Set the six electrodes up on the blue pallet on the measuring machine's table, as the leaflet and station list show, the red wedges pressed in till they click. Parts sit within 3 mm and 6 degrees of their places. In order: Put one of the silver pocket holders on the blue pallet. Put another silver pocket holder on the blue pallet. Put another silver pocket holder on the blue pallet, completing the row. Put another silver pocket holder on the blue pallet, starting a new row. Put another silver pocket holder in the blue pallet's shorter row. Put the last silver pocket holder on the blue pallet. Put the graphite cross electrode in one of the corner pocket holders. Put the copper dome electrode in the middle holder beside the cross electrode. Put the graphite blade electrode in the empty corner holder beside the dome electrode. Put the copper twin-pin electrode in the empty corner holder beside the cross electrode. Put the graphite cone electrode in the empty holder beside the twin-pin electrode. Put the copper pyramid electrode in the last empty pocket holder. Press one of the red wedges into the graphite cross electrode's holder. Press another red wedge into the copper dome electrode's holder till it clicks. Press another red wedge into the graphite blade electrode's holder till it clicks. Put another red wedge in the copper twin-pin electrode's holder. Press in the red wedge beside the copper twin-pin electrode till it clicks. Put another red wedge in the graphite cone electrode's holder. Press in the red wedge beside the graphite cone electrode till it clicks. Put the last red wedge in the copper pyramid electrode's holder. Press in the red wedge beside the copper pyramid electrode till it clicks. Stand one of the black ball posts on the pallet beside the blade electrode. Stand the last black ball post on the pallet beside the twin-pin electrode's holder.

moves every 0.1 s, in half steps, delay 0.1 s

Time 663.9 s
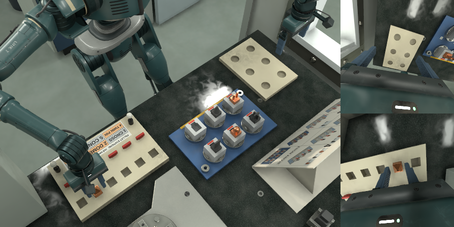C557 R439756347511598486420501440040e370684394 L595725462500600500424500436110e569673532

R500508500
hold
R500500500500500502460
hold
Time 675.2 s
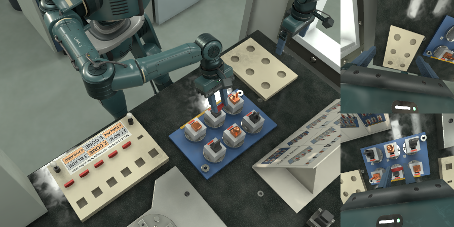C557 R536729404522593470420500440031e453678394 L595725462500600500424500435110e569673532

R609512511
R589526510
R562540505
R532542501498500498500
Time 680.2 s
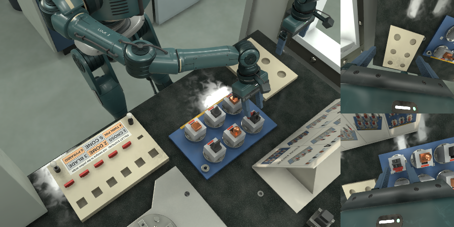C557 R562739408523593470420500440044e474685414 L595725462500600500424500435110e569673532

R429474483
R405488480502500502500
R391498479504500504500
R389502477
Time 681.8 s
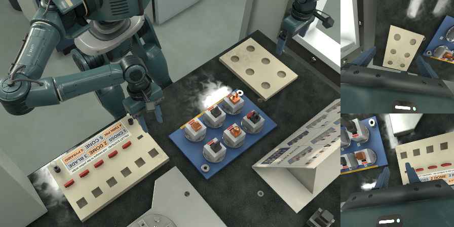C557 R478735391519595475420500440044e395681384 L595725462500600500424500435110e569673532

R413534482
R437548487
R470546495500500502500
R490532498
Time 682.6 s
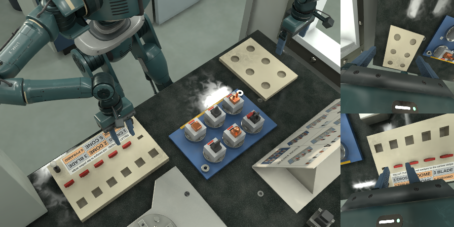C557 R459746387518596477420500440044e374684391 L595725462500600500424500435110e569673532

hold
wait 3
R500514502
R500532502
R500550502
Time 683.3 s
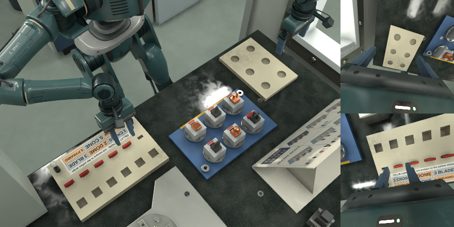C557 R459748387518596477420500440044e375684391 L595725462500600500424500435110e569673532

R500556502
R500546502
R500532502
hold
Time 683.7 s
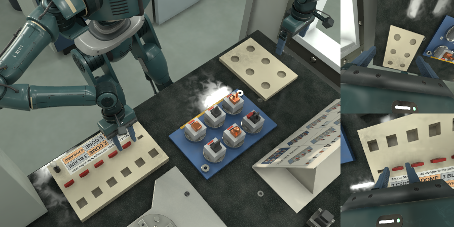C557 R459758387518596477420500440044e376687390 L595725462500600500424500435110e569673532

R498504500
hold
R500500500500500500460
R500500500500500500460
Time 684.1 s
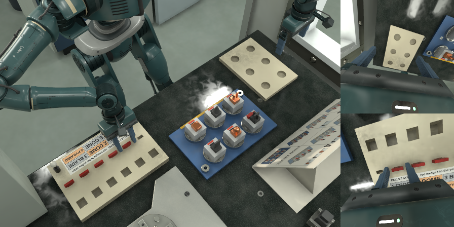C557 R459759387518596477420500440044e377688390 L595725462500600500424500435110e569673532

R500500500500500500460
hold
hold
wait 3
R500482500
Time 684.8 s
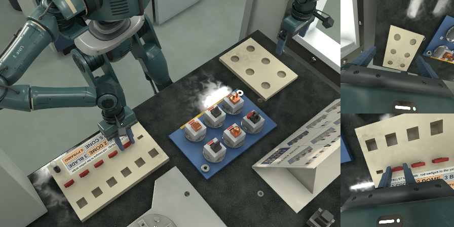C557 R459759387518596477420500440031e377688390 L595725462500600500424500435110e569673532

R502460500e496480500
R502430498e492474502
R504408500
R512398501
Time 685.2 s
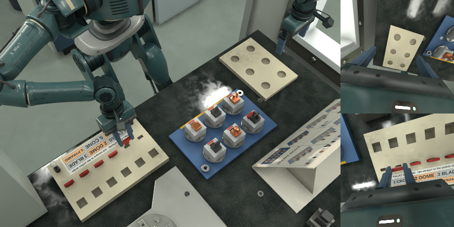C557 R459748387518596477420500440031e376684391 L595725462500600500424500436110e569673532

R530404501
R558428503
R582452506
R599478510
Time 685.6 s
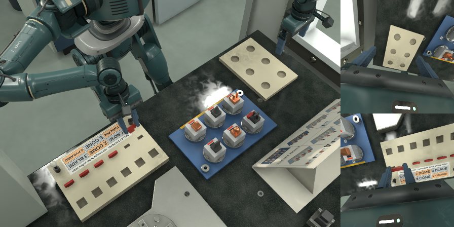C557 R467730388517596477420500440031e381680388 L595725462500600500424500435110e569673532

R605494509
R609502511
R611502511500500498500e610492491
R609502509
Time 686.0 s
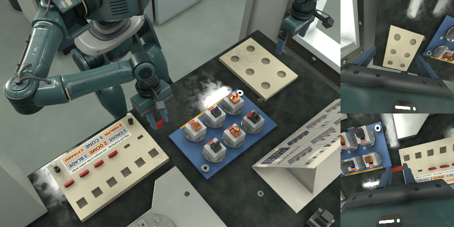C557 R490729390517596477420499440031e404679382 L595725462500600500424500435110e569673532

R607502509
R607504509
R609504509
R611502509
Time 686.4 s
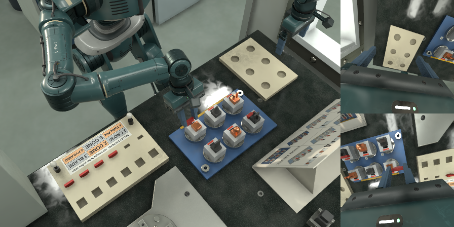C557 R512729392517596477420500440031e427678384 L595725462500600500424500435110e569673532

R609502509
R608506507
R602514508
R578528507
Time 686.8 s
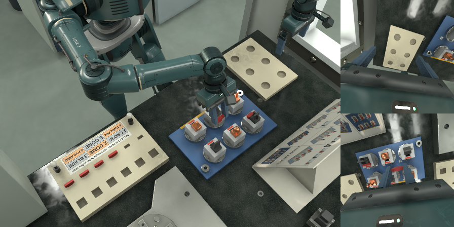C557 R535730394517596477420500440031e449678392 L595725462500600500424500435110e569673532

R552540504
R526538499
R510530498
R500518498
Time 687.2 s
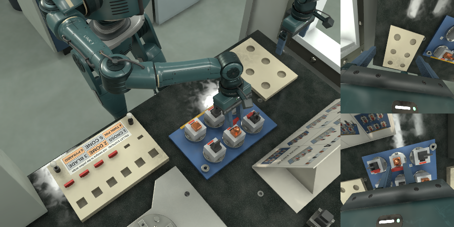C557 R545737395518596477420500440031e460682399 L595725462500600500424500435110e569673532

R500506498
hold
hold
hold
R500512500
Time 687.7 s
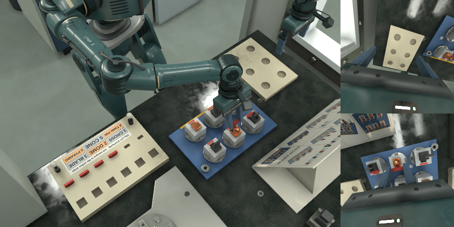C557 R545738395518596477420500440031e460683399 L595725462500600500424500435110e569673532

R498526502
R498536502
R500538500
R500538500
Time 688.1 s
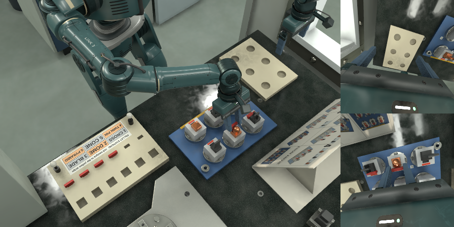C557 R545745395518596477420500440031e460686400 L595725462500600500424500435110e569673532

R500536500
R500530500
R500532500
hold
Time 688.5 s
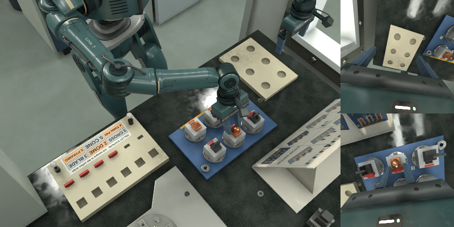C557 R545748395519595476420501440031e460688400 L595724462501600500424500436110e569673532

hold
R498516500
R500506500
R500496500
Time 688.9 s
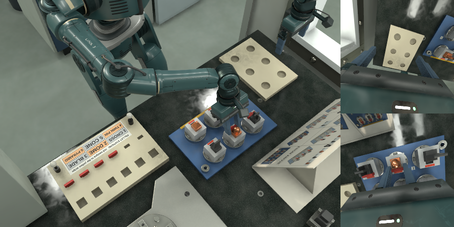C557 R545748395519595476420501440031e460688400 L595725462500600500424500435110e569673532

R500490500
R500488500
hold
hold
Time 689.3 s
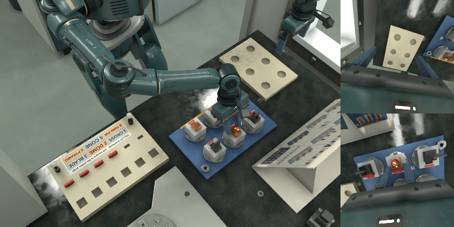C557 R545748395518596477420500440031e460688400 L595725462500600500424500435110e569673532

hold
R500494500
hold
hold
hold
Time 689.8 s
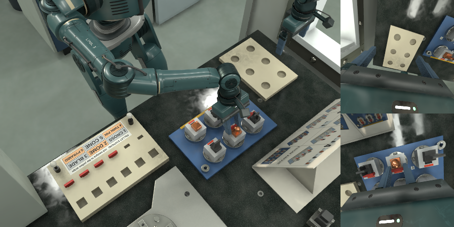C557 R545747395518596477420500440031e460688400 L595725462500600500424500435110e569673532

R500504502
R500510502498500500513
hold
hold
hold
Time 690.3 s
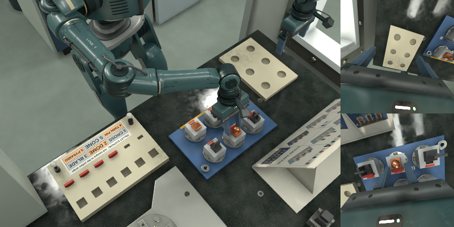C557 R545748395518596476420500440042e461688400 L595725462500600500424500436110e569673532

R498500498
R498488498
R500470500
R502450500
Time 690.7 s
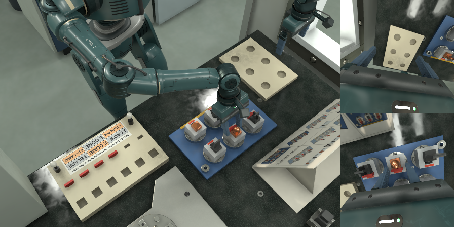C557 R545747395518596476420500440044e461688400 L595725462500600500424500436110e569673532

R498438500
R482442497
R462454494
R433472487502500500500
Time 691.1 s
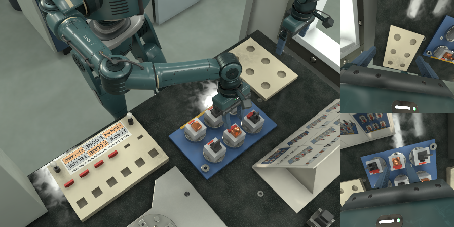C557 R544736395518595476420500440044e459682398 L595725462500600500424500435110e569673532

R409486484
R397498480
R395504481
R395506483
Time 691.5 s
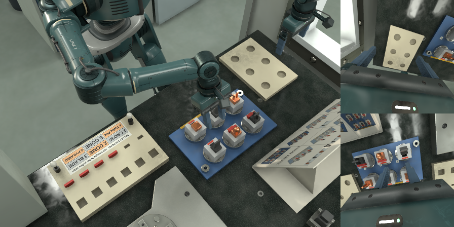C557 R526732392518595477420500440044e443679389 L595725462500600500424500436110e569673532

R393506483
R395506483
R395506481
R393506481
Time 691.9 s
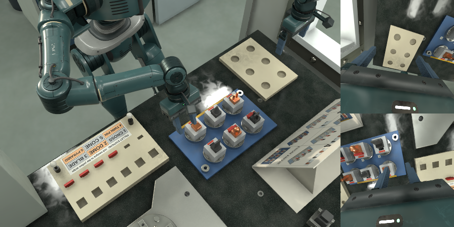C557 R504733388518595477420500440044e421680383 L595725462500600500424500435110e569673532

R391504481
R395504483
R395506483
R395506483
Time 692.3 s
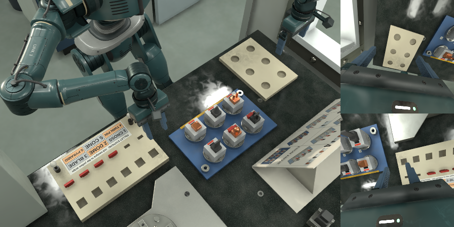C557 R482734384518596477420500440044e398680383 L595725462500600500424500435110e569673532

R395506481
R397510482
R401520484
R421536487
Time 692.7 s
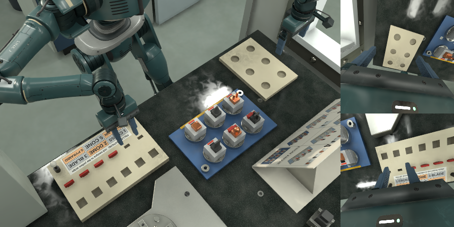C557 R460735380518596477420501440044e375682391 L595725462500600500424500435110e569673532

R450548490
R476544495
R490532498
R498516500
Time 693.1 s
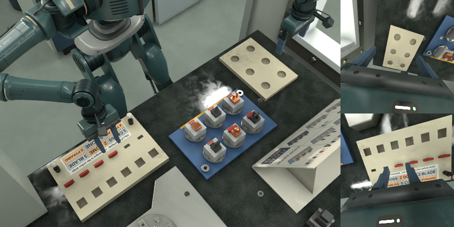C557 R448744378518596477420501440044e364683398 L595725462500600500424500435110e569673532

hold
R502502500
hold
hold
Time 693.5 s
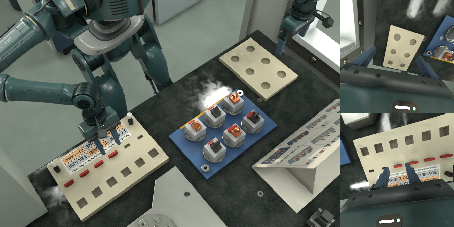C557 R448746378518596477420501440044e364683398 L595725462500600500424500435110e569673532

hold
R500514500
R500532502
R500550502
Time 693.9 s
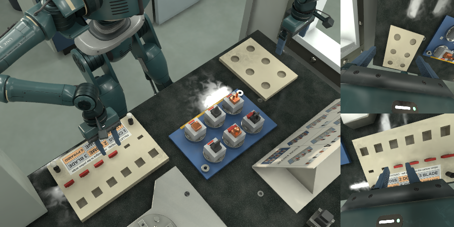C557 R448748378518596477420500440044e364683398 L595725462500600500424500435110e569673532

R500556502
R500546502
R500532502
R500514500
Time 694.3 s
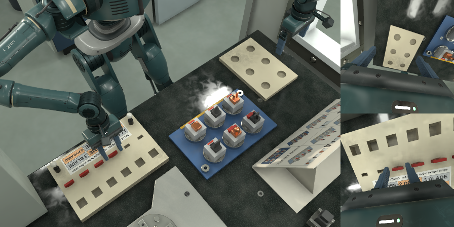C557 R448758379518596477420501440044e366685397 L595725462500600500424500435110e569673532

R500506500
hold
R500500500500500502460
R500500500500500500460
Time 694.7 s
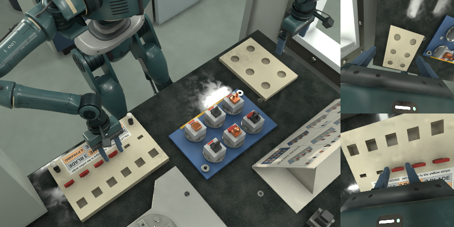C557 R448759379518596477420501440043e366685396 L595725462500600500424500435110e569673532

R500500500500500500462
hold
R500500500
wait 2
R500480500
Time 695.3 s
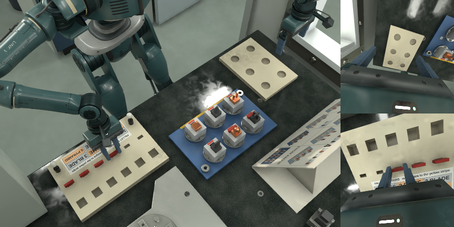C557 R449759379518596477420500440031e367685396 L595725462500600500424500435110e569673532

R500456500
R502426500
R504404498
R518396499
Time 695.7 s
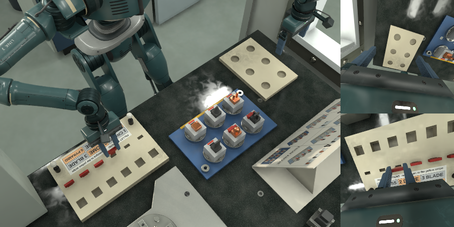C557 R448751379518596477420500440031e365684397 L595725462500600500424500435110e569673532

R536406500e529482479 Le500500498
R566430501
R590458502
R606482503
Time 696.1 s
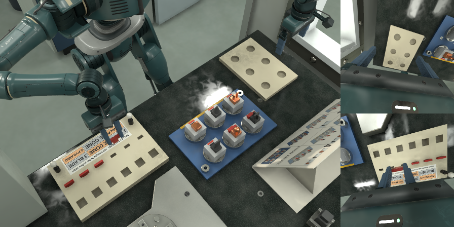C557 R456731379518596477420500440031e371680394 L595725462500600500424500436110e569673532

R612494503
R612502505
R614504505e617490477
R614502505
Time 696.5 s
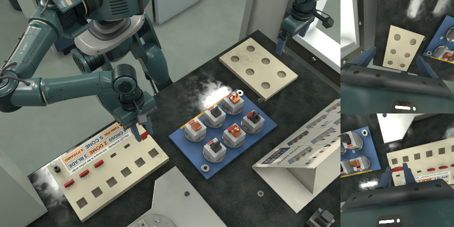C557 R479729380517596477420499440031e394679384 L595725462500600500424500435110e569673532

R614500505
R614500505
R612504503
R612506503
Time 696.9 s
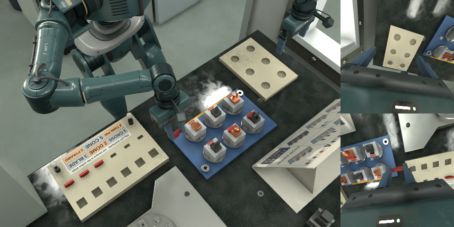C557 R502729381516596477420499440031e419678382 L595725462500600500424500435110e569673532

R606510503
R588524502
R560538501498500498500
R530540499
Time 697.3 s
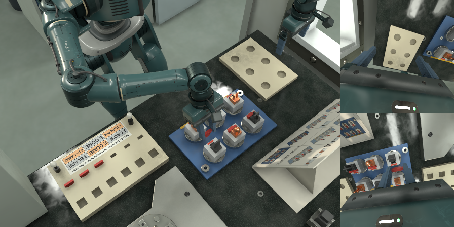C557 R524731382517596477420500440031e440679387 L595725462500600500424500435110e569673532

R510530498
R500516498
R500508500
hold
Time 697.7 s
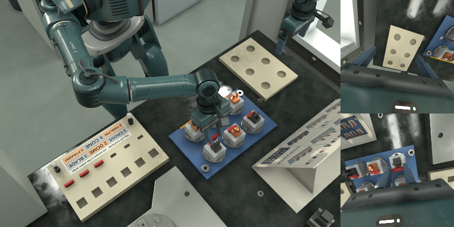C557 R529738382517596477420500440031e444682389 L595725462500600500424500436110e569673532

hold
hold
R498512500
R496526500
R496538500
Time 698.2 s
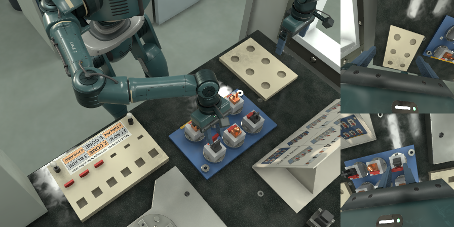C557 R529739382517596477420500440031e444683389 L595725462500600500424500435110e569673532

R498540500
R500540500
R500536500
R500528500
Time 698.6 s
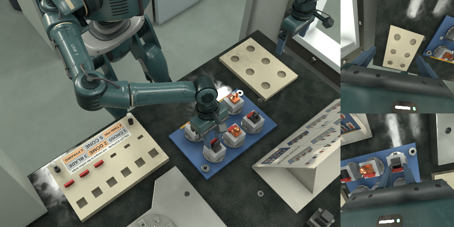C557 R528747382517596477420500440031e444687389 L595725462500600500424500435110e569673532

R498530502
R498532500
R498530500
R498518500
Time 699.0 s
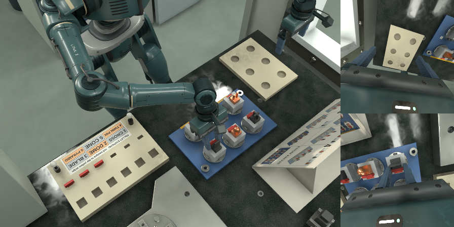C557 R528748382519595475420500440031e444688389 L595724462500600500424500436110e569673532

R498506502
R498498502
R500490502
hold
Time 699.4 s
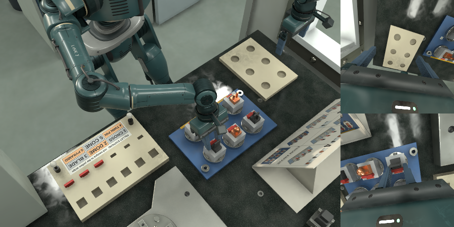C557 R528748382518595476420500440031e443688389 L595725462500600500424500435110e569674532

R500490500
hold
hold
R500496500
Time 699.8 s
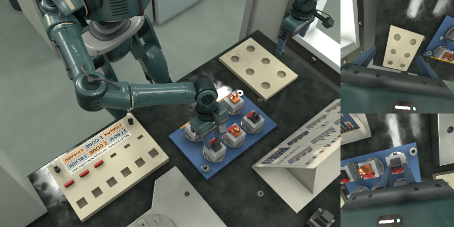C557 R528747382517596477420500440031e444687389 L595725462500600500424500435110e569673532

hold
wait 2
R500504500
R500510500500500500513
hold
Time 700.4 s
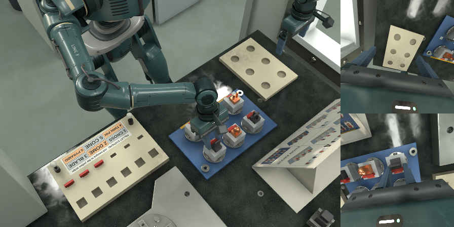C557 R528748382517596477420500440031e444687389 L595725462500600500424500436110e569673532

hold
R498502502
R498500500
R500486500
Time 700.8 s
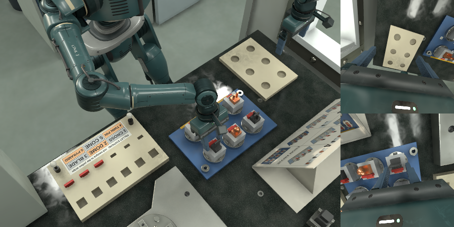C557 R528748382517596477420500440044e444687389 L595725462500600500424500436110e569673532

R500470500
R500450500
R498436498
R482440497
